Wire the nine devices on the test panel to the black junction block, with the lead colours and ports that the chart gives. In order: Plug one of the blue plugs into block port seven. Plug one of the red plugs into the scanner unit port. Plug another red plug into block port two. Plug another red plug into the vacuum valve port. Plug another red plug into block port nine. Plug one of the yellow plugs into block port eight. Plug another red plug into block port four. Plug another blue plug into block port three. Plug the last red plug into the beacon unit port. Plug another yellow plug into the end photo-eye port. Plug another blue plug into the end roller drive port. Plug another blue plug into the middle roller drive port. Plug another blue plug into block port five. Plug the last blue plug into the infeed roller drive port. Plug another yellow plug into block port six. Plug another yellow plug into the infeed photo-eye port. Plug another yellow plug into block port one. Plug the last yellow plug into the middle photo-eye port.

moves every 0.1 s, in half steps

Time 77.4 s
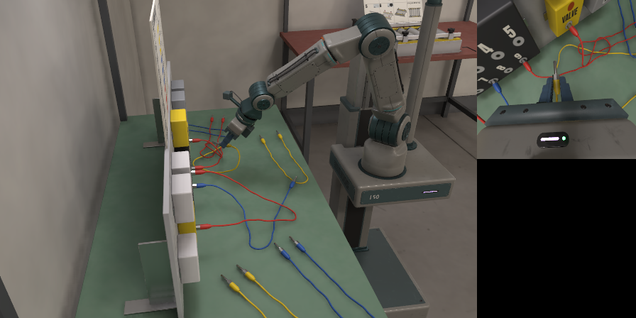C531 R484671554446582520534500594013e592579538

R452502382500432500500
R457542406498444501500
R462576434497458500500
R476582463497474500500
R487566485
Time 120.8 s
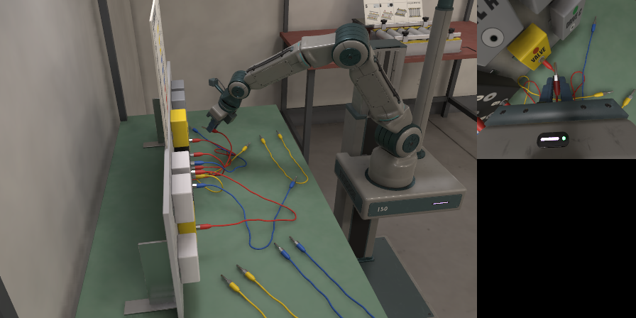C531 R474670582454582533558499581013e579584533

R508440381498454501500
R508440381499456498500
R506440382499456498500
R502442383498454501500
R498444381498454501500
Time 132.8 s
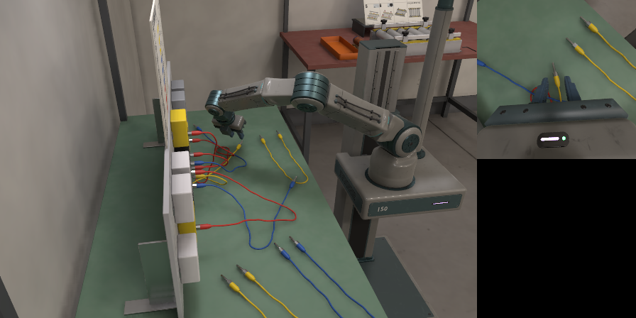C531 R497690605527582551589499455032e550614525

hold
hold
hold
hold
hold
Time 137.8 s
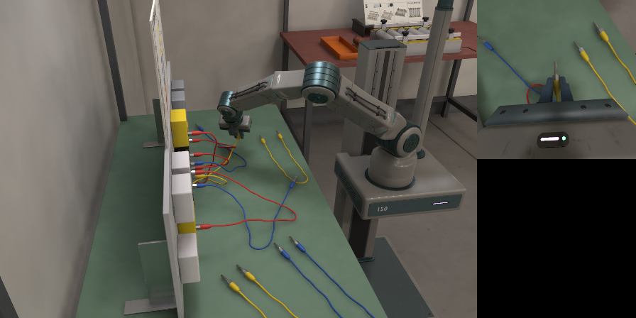C531 R499687604511582556598501479014e559604522

R514394431500462500500
R515404418499458498500
R514412411499458498500
R512422400500456500500
R510430394502452499500
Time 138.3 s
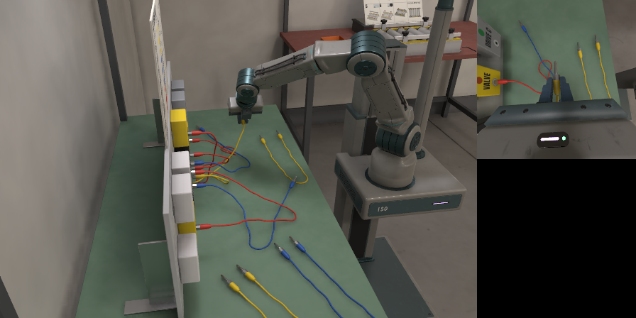C531 R502662582489582556599501517014e586584517

R508438388502450499500
R505446383499450498500
R500454377499448498500
R498460374500448500500
R494468371500448500500
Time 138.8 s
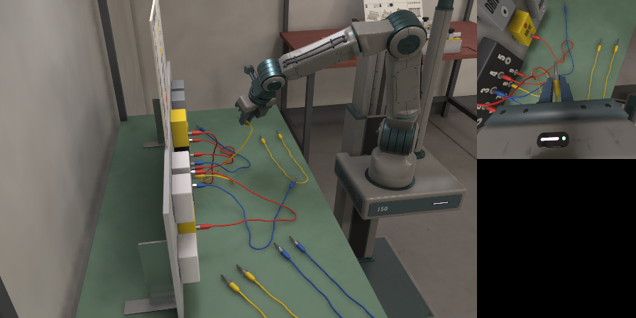C531 R503648550466582546580500560014e608574523

R490474369500448500500
R486480367498448501500
R483484364498448501500
R477492366500448500500
R473498367500448500500
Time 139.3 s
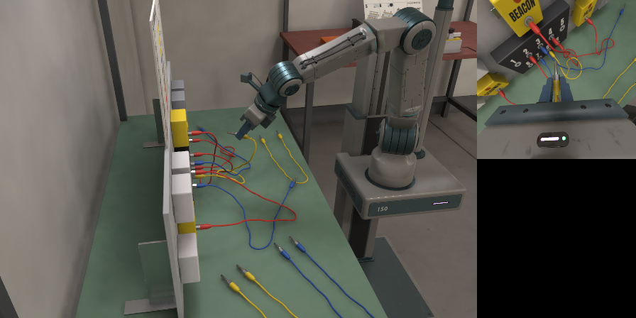C531 R498643515448582525544500590014e611573523

R467506369498448501500
R462510372498448501500
R453520376498450501500
R445528387498454501500
R444530419498464501500
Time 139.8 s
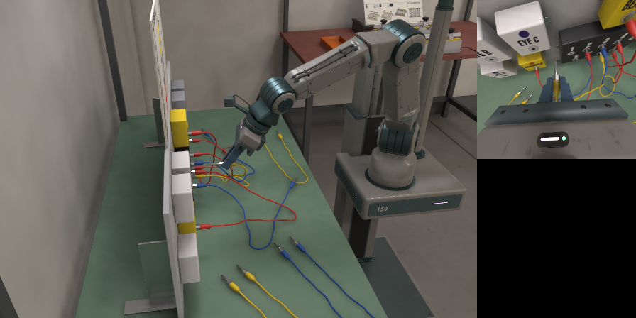C531 R488646485443582502503500600014e601579514

R452526454498474501500
R472516481498486501500
hold
R500500500500500500500
hold
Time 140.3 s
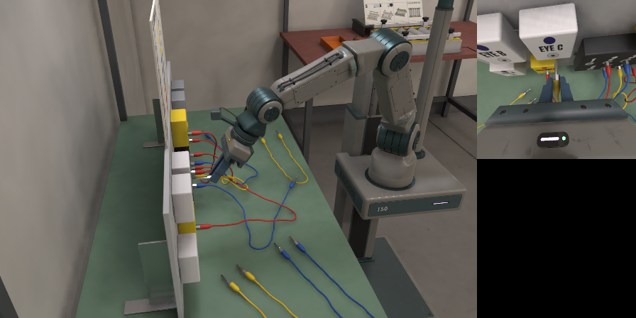C531 R480651475443582492487500599014e594583512

hold
hold
hold
R501500502
hold
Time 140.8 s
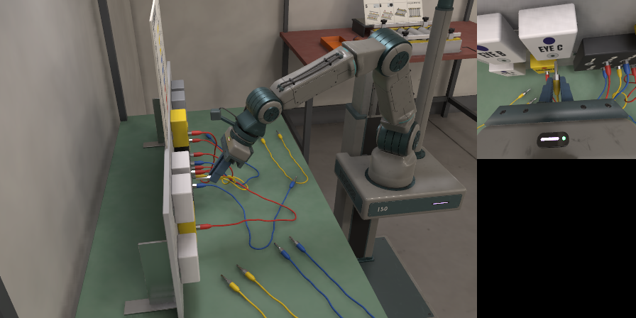C531 R480651476443582493487500599014e594583512

R501498502
hold
hold
hold
hold
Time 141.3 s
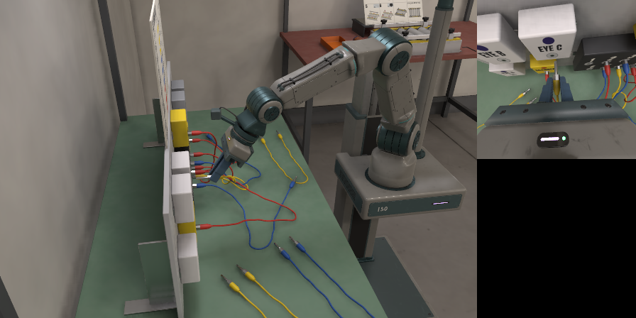C531 R480651476443582493487500599014e595583512

hold
hold
hold
R499498498
R499496496500498500500
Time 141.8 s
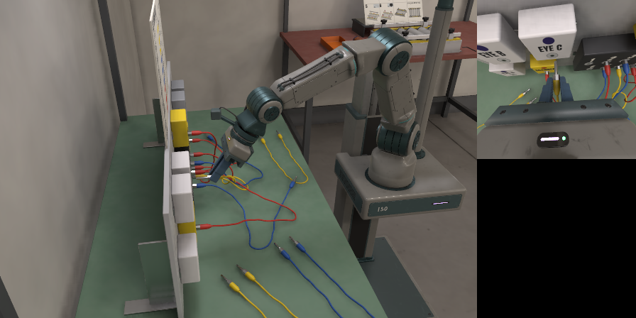C531 R480651476443582493487500599014e594583512

R497496492
R494496495
R488498497
R482500498
R476500498
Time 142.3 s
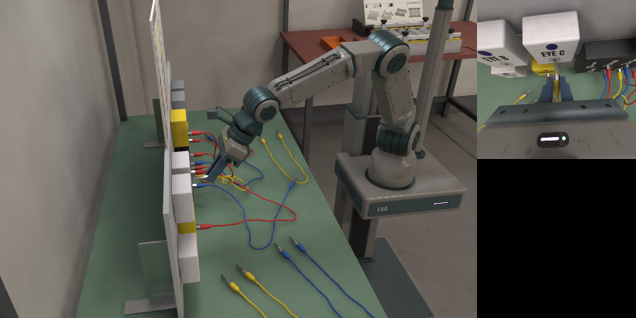C531 R478650475443582492487500599014e592584511

R472500495
R469500498
R469500498
R468500496
R468500496
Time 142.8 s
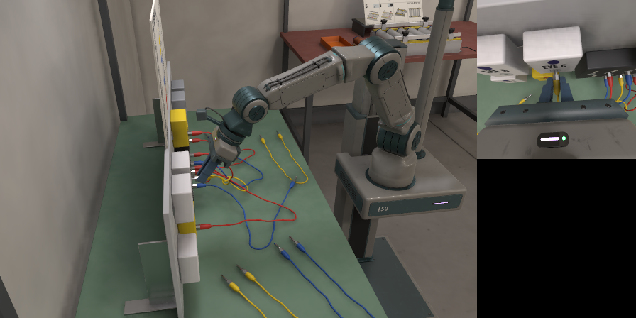C531 R473650474444583492486500599013e586588509

R470500497
R482500498
hold
hold
R493500500
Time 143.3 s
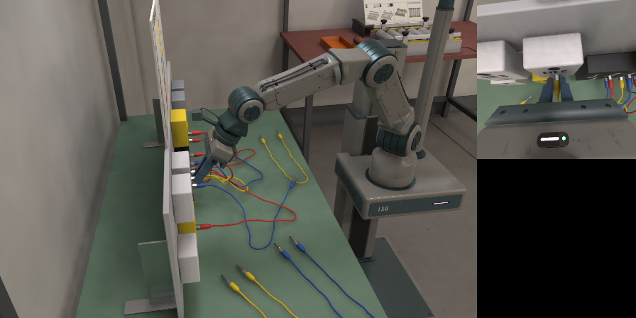C531 R470650473445583492486500599013e585589509

R502502503
R505502504
R506500501
hold
hold
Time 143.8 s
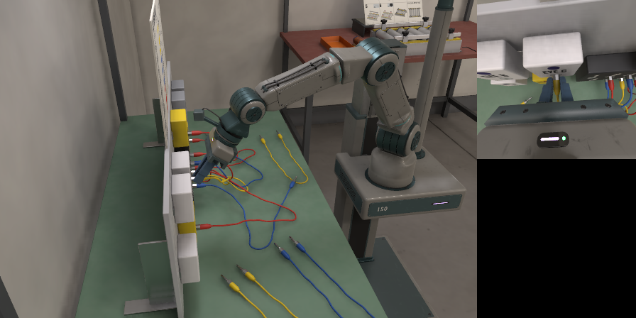C531 R470650473443582492486500599013e586588509

hold
hold
hold
hold
hold
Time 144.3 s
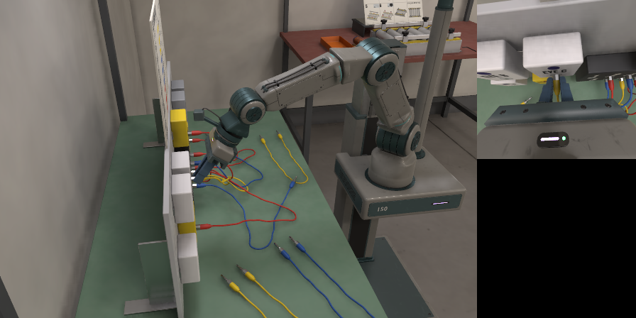C531 R470650473443582492486500599013e586588509

hold
hold
hold
hold
hold
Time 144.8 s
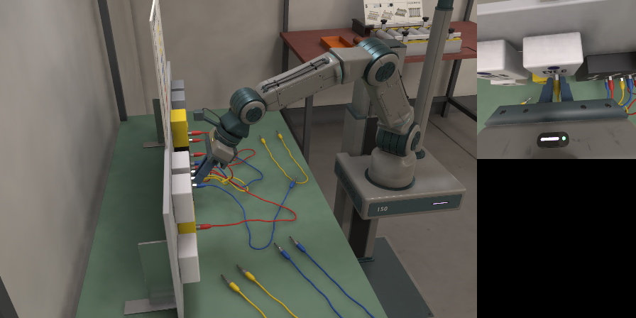C531 R470650473443582492486500599013e586588509

hold
hold
R501498502500500500500
hold
hold
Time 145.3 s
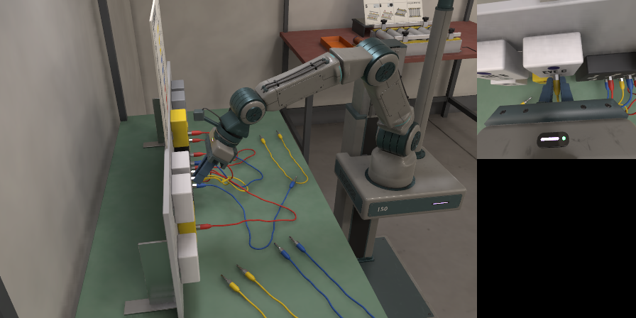C531 R470650473443582492486500599013e586588509

hold
hold
hold
hold
hold
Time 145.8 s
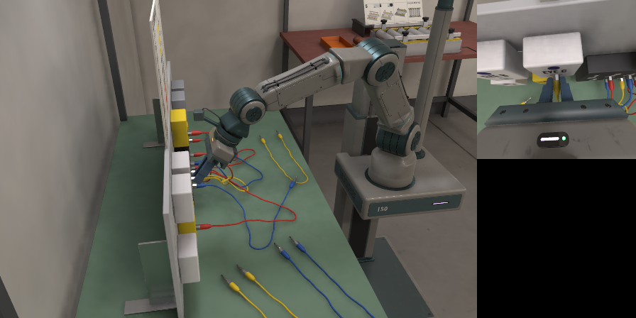C531 R470650473443582492486500599013e586588509

hold
R500500500500500500518
hold
hold
hold
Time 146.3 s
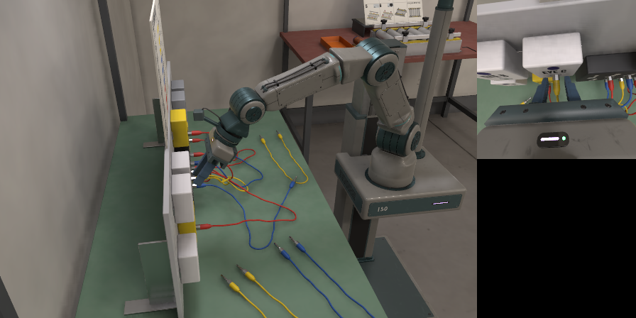C531 R470650474443582492486500599031e586588509

R508494504500502500500
R526478516502506499500
R542460534502510499500
R548452566500516500500
R545454596500524500500
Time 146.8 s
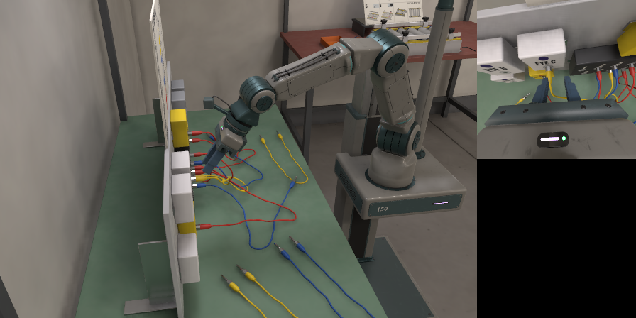C531 R478643481442582496493500600031e594582513

R537462616500528500500
R529474622502530499500
R518486628500530497500
R512494629500530497500
R506502631502530499500
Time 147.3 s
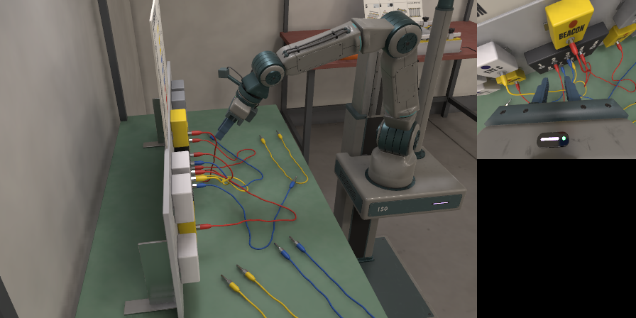C531 R485637513444582511520500598031e604575525

R504508628500530500500
R501514628500532500500
R496520628502532499500
R492526626502530499500
R491530625502528499500
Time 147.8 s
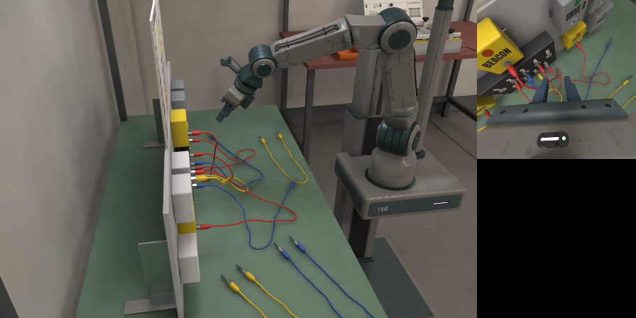C531 R485641547450582527546500589031e602574529

R491532625500528500500
R489538621501528502500
R485544619501530502500
R485548617500528500500
R483552613500528500500
